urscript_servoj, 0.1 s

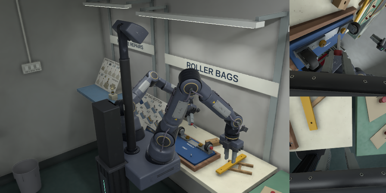R joints 51 6 15 119 -26 45 -20, 293 -420 182, 0 0 -100, 0 -100 0, 32. L joints 18 69 26 68 9 83 -1, 473 48 136, -54 -72 -44, 21 -62 76, 18. Torso joints 589. Base. Camera -689 -1156 1030, 51 77 -38, 82 -57 -6
servoj([0.8960, 0.1090, 0.2645, 2.0814, -0.4455, 0.7920, -0.3419]) # right
rq_move(180) # right
servoj([0.3060, 1.1981, 0.4467, 1.1900, 0.1499, 1.4490, -0.0134]) # left
rq_move(214) # left
set_torso([0.589])
set_base([0.000, 0.000, 0.0000])

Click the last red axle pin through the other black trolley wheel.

servoj([0.8960, 0.1099, 0.2643, 2.0818, -0.4467, 0.7907, -0.3409]) # right
servoj([0.3818, 1.1861, 0.5151, 1.1746, 0.0101, 1.5550, -0.3129]) # left
rq_move(234) # left
set_base([0.000, 0.000, 0.0001])
